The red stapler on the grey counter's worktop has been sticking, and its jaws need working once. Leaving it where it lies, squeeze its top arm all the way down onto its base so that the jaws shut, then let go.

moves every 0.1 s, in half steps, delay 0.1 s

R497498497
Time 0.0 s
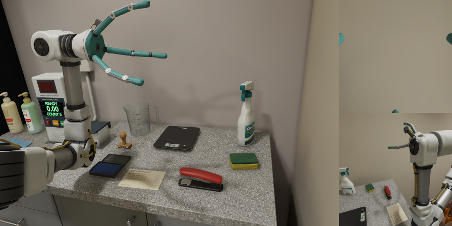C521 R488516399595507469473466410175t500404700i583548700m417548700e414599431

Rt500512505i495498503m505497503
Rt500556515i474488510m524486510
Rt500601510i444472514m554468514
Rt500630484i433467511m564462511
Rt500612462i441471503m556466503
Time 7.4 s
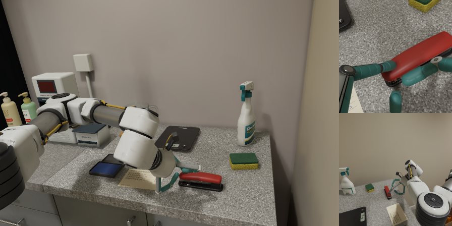C521 R505621420543568560529552420012t500495701i514508646m486508646e409564439

Rt500513497
Rt500514496
R501518502t500515496
R501502502t500515496
R503482503t500516496
R507460504t500516495
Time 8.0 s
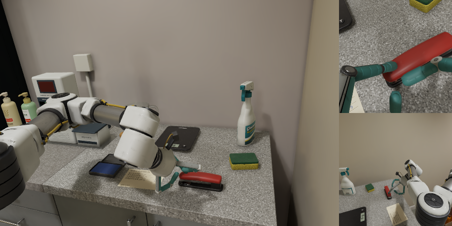C521 R504620420542569559529552420010t500498701i514508646m486508646e409563439

R506434500
R504416495
R498400493
R495384496t500492502
R495380496t500489503
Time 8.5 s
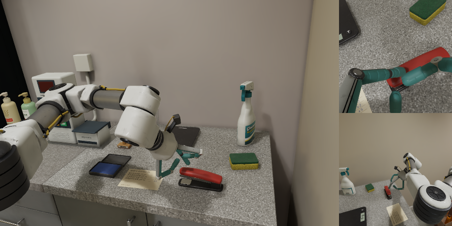C521 R506607421542570558528551419017t500512696i514508646m486508646e409555439

R497380497t500490503
R497402497
R497438497
R499472498
hold
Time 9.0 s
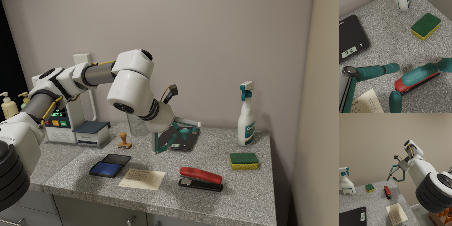C521 R505587421542570558529550419009t500501699i514508646m486508646e407543437

hold
hold
Rt500499500m500500501
Rt500485504i505503514m495503515
Rt500455508i525514540m476514541
Rt500430505i552530550m449530550
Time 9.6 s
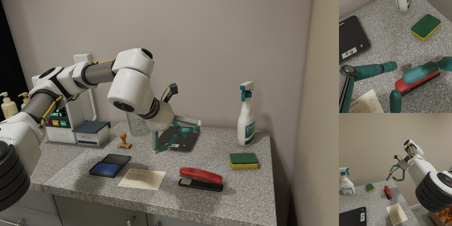C521 R506587421542570558529551419034t500481705i522513666m478513666e408542437

Rt500428496i560535534m440534534
Rt500450492i540523512
Ri517510500m482510500
hold
hold
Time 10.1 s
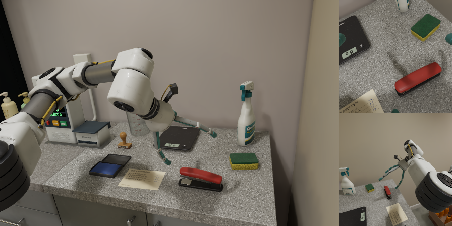C521 R506587421542570558529551419175t500404700i582548700m417548700e408542437

hold
hold
hold
hold
hold
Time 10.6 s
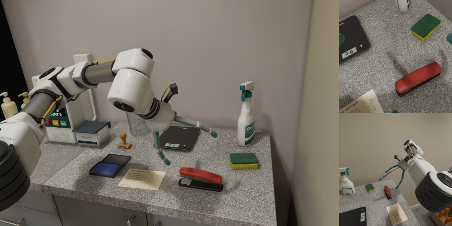C521 R506587421542570558529551419175t500404700i583548699m417548700e408542437

hold
hold
hold
hold
hold
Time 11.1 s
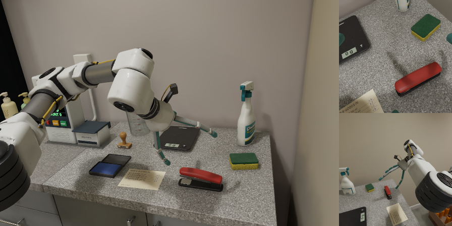C521 R506587421542570558529551419175t500404700i583548699m417548700e408542437

done
